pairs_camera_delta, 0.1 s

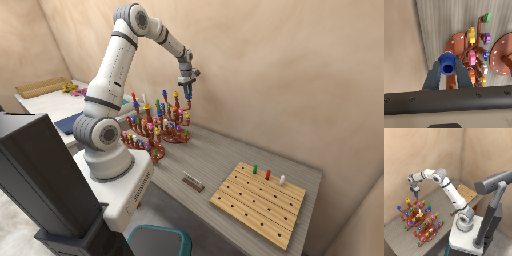R -21 -203 1053, 8 84 54, -62 47 -63, 25. Base. Camera 667, -8 -85 -53

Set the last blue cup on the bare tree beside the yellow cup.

position x=+1 y=+8 z=+5 rotation rx=+0.0 ry=+0.0 rz=+0.0 grip=-25 | base forward=+0 left=+0 turn_left=+0.0
